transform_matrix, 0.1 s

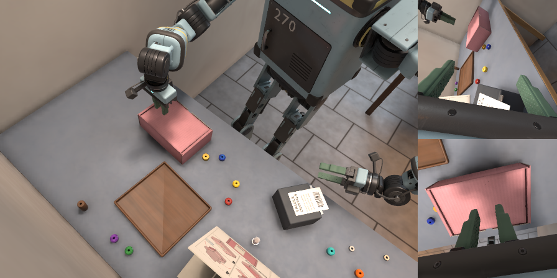R 533 -101 177, -4 0 -100, 18 -98 -1, 25. L 225 366 129, 46 -84 -28, -37 10 -92, 96. Base. Camera 818 424 976, -37 -37 -86, -79 60 8
right matrix: 0.984 0.175 -0.044 0.533 0.175 -0.984 0.000 -0.101 -0.043 -0.007 -0.999 0.177; gripper: 0.025
left matrix: -0.805 -0.370 0.464 0.225 -0.532 0.102 -0.841 0.366 0.264 -0.923 -0.279 0.129; gripper: 0.096
base: 0.000 0.000 0.000

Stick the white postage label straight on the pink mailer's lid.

right matrix: 0.984 0.173 -0.044 0.534 0.173 -0.985 0.001 -0.102 -0.043 -0.008 -0.999 0.175
left matrix: -0.811 -0.267 0.520 0.229 -0.559 0.091 -0.824 0.421 0.173 -0.959 -0.223 0.109
